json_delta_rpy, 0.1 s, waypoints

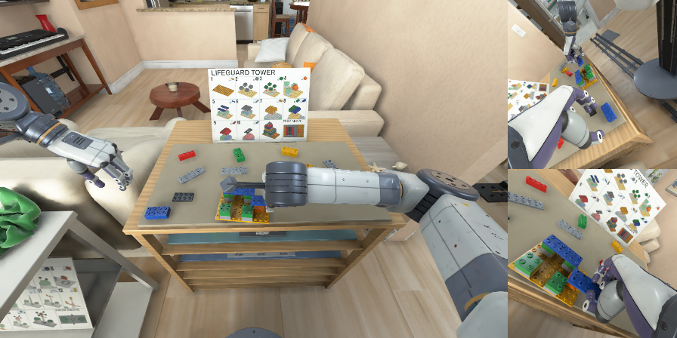R 445 -42 81, 0 0 -100, 100 -3 0, 7, tips 18 31 106, 18 62 108, 7 44 68, -10 41 60, -21 40 55. L 438 352 164, 0 0 -100, 0 100 0, 43, tips 15 -18 124, 24 -76 126, 7 -76 125, -10 -40 66, -21 -40 59. Base. Head 0 45. Camera 132 0 521, 71 0 -71, 0 -100 0

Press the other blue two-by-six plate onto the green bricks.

{"right": {"position": {"x": -5.1, "y": 75.0, "z": 0.0}, "rotation": {"roll": -0.2, "pitch": 0.0, "yaw": -0.8}, "grip": 0.05, "thumb": {"thumb_x": -0.1, "thumb_y": 0.8, "thumb_z": -1.0}, "index": {"index_x": 0.1, "index_y": -2.2, "index_z": -1.4}, "middle": {"middle_x": 0.0, "middle_y": 0.0, "middle_z": -1.0}, "ring": {"ring_x": -0.2, "ring_y": 0.2, "ring_z": -0.1}, "little": {"little_x": 0.4, "little_y": -0.1, "little_z": -0.2}}, "left": {"position": {"x": 0.0, "y": 0.2, "z": 0.5}, "rotation": {"roll": -0.3, "pitch": 0.0, "yaw": -0.5}, "thumb": {"thumb_x": 0.1, "thumb_y": 0.6, "thumb_z": 0.0}, "index": {"index_x": 0.6, "index_y": -0.5, "index_z": 0.0}, "middle": {"middle_x": 0.0, "middle_y": 0.2, "middle_z": 0.0}, "ring": {"ring_x": -0.1, "ring_y": 0.4, "ring_z": -0.6}, "little": {"little_x": -0.7, "little_y": 0.1, "little_z": -1.0}}, "base": {"forward": 0.0, "left": 0.3, "turn_left": -0.1}, "head": {"pan": -0.7, "tilt": 0.0}}
